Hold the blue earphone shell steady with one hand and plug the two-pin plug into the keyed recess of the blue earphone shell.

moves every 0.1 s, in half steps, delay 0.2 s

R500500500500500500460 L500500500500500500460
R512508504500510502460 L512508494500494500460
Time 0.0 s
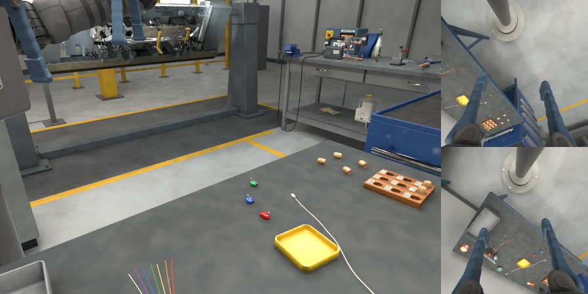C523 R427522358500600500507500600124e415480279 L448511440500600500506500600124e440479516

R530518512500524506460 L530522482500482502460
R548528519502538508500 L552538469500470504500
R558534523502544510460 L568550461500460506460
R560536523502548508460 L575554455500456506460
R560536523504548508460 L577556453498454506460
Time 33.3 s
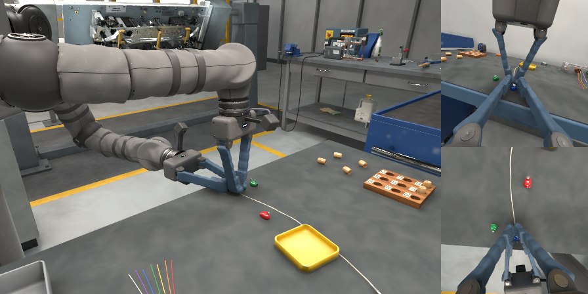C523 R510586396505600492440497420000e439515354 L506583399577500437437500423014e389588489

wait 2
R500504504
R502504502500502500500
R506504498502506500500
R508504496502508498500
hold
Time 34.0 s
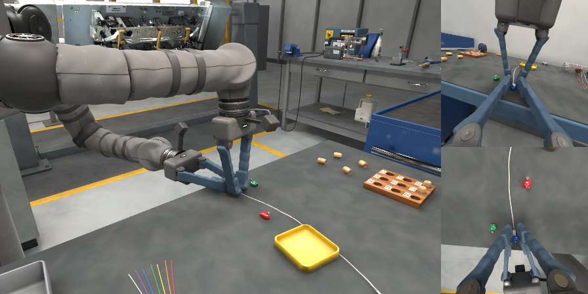C523 R510586395505600492440497420009e439515353 L507583399578500437437500422014e389588489

hold
R502500498
R502500498
hold
hold
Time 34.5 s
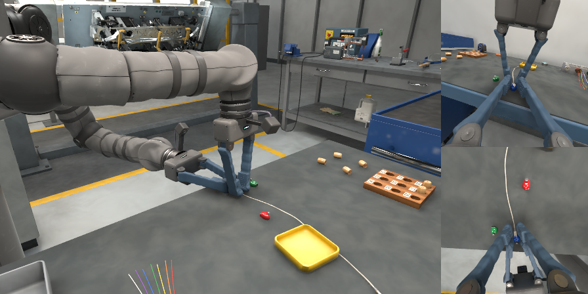C523 R511587395506600493437498422010e439515352 L507583398577500437437500423014e389588489

hold
R502502498504504502500
R504504496508508504500
R504506494508508504500
hold
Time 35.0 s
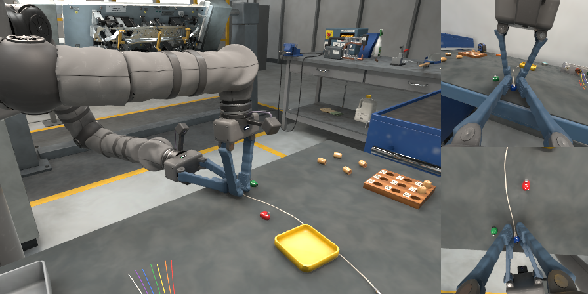C523 R512587394505600494436499424010e439515352 L507583398577500437437500423014e389588489

hold
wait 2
R500502500500500500495
R500502500500500500495
R500502500500500500495
hold
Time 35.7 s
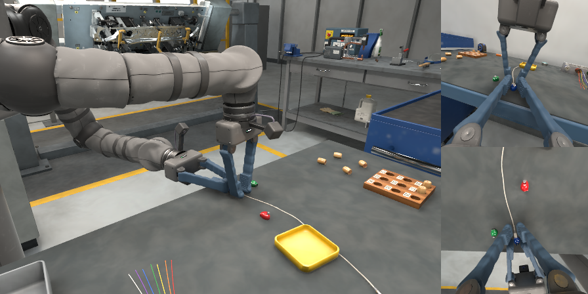C523 R512587394504600497434500425010e439516352 L507583398577500437437500423014e389588489

R500502500
hold
hold
hold
hold
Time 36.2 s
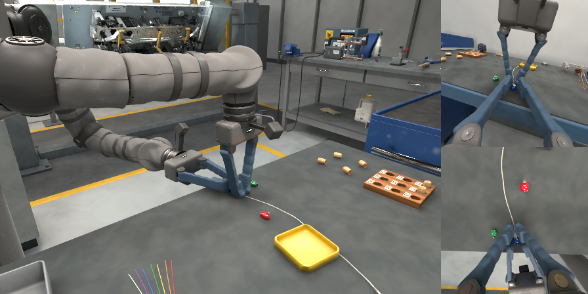C523 R512587394504600497434500425002e439516352 L507583398577500437437500423014e389588489

hold
hold
hold
hold
hold
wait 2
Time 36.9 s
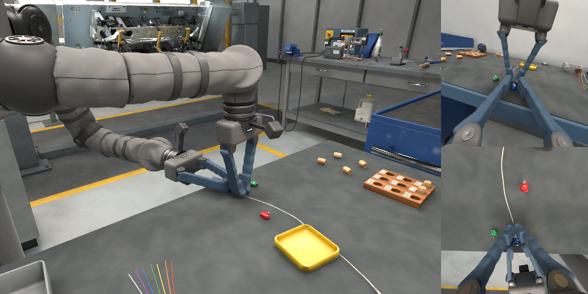C523 R512587394504600497434500425000e439516352 L507583398577500437437500423014e389588489

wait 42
R500502500
R500500500
R500496500
R502494500498500498500
R504494498496500496500
R506496496494498492500
R508498494492498490500
R508500492492498490500
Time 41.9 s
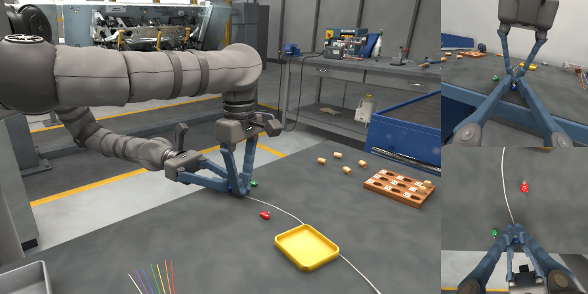C523 R512586394505600496434500425000e439515352 L507583398577500437437500423014e389588489

R508500494494498492500
hold
hold
hold
L500500500
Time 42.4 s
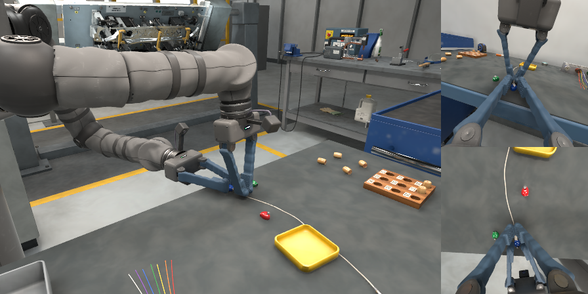C523 R514586393511599491435500424000e439515349 L507583398577500437437500423014e389588489

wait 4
R500502500500502500500
R498504500
R498506500498504500500
R498506500
R498504500498502502500
R498502502
R496502502498500502500
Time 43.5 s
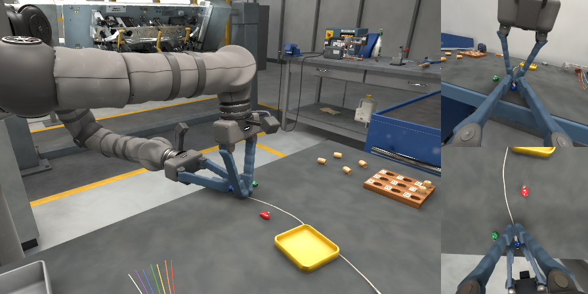C523 R513587393510599491434500425000e439516350 L507583398577500437437500423014e389588489

R496500504498498500500
R498500504498496500500
R498498506
R498500506500496500500
R498500504500496500494
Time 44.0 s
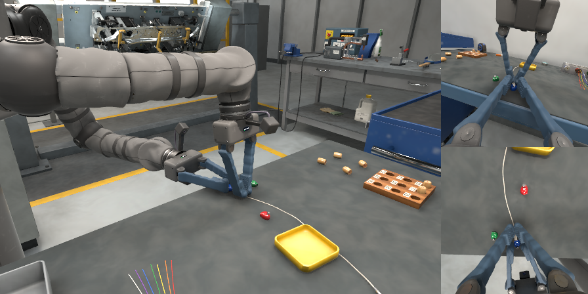C523 R513587393510599489434498425000e439515351 L507583398577500437437500423014e389588489

R498500504
hold
hold
hold
hold
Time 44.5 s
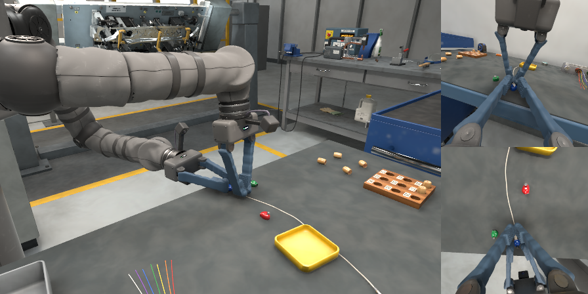C523 R513587394510599489436498423000e439515351 L507583398577500437437500423014e389588489

R500500500502502502510
R500500498504504504504
R500500498506506506500
R500500498506508508500
R498502500508506510500
R496502502508506510500 L500498500
R496502502
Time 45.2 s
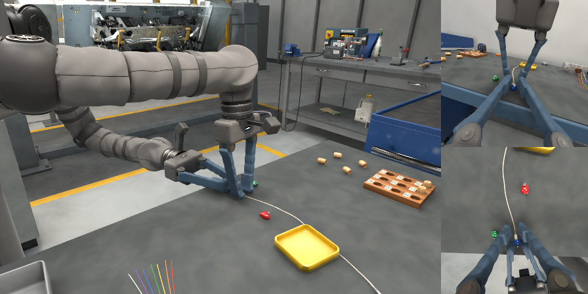C523 R513587393507599492434498425016e439515353 L507583398577500437437500423014e389588489

R496500504506502506500 L500496500
hold
hold
hold
hold
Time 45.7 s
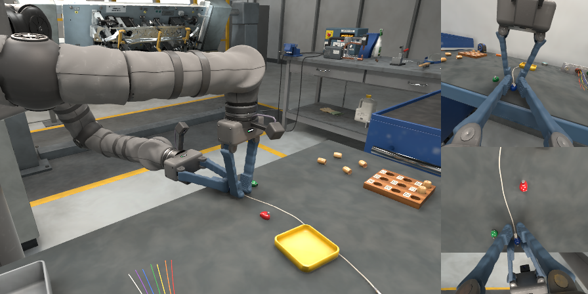C523 R512587394501600496432498426010e438515356 L507583398577500437437500423014e389588489

hold
R500502498498500500503
R500502498496500502503
R500502500496500502503
R500500500498500502503
R500500500498500502503
R500502500500500500496
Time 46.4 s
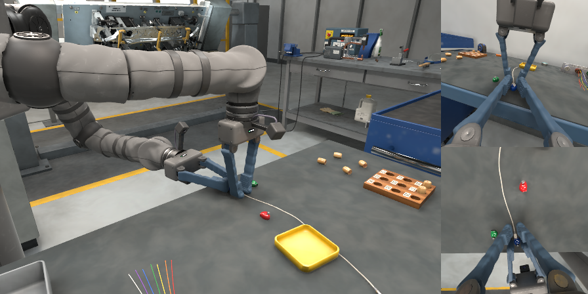C523 R512587394500600495432497426010e438514359 L507583398577500437437500423014e389588489

hold
hold
hold
hold
hold
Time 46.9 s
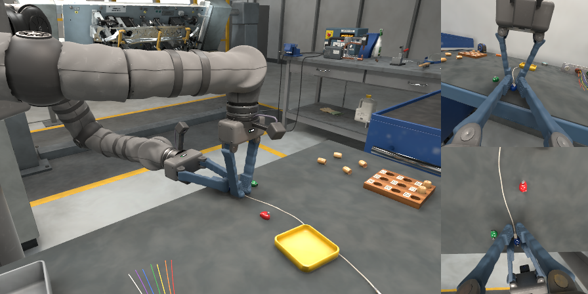C523 R512587394500600495432496427007e438514359 L507583398577500437437500423014e389588489

hold
hold
R500500500500500500493
hold
hold
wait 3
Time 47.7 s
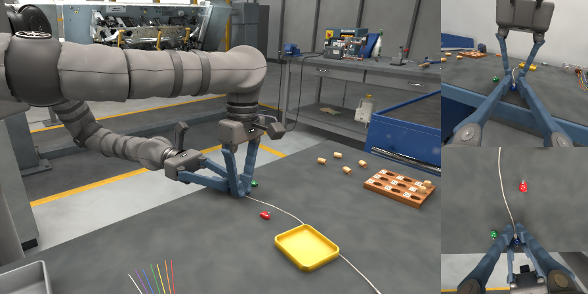C523 R512587394500600495432496427004e438514359 L507583398577500437437500423014e389588489

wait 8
R504500500502494496500
R508500498502488494500
R510498496504484492500
R508498496504486492500
R506498496
R504500498502496496500
